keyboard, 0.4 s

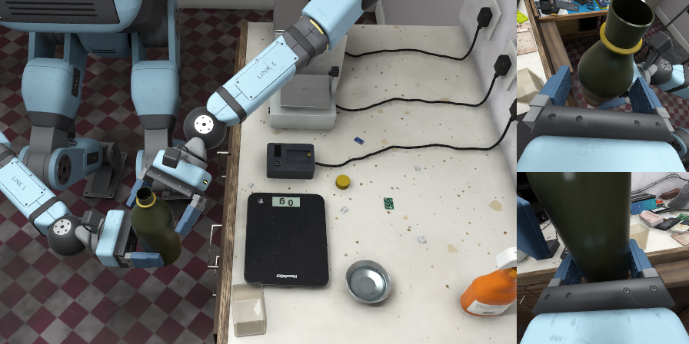R -181 832 447, 100 -5 -8, -8 0 -100, 70. L -172 763 462, -45 44 -78, -86 0 50, 94. Camera 1670, 0 81 59, 100 0 0

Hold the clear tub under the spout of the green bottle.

R> a1 x6 L> d64 f18 w30 i1 q9 l1
